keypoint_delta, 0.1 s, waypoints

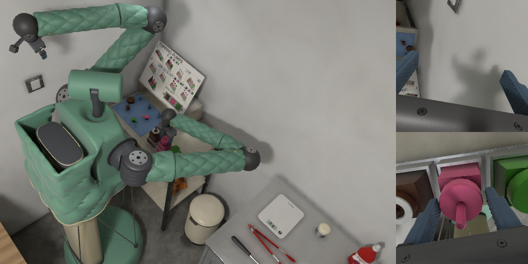R 45 1591 1246, 0 100 0, 75 0 -66, 61. L -548 964 1192, -19 83 53, -68 -50 54, 110. Base. Camera 1713, 11 76 64, 99 -15 0

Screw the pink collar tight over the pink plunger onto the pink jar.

R499500500481501446522500552 L500500500500500500500500499 B500500500
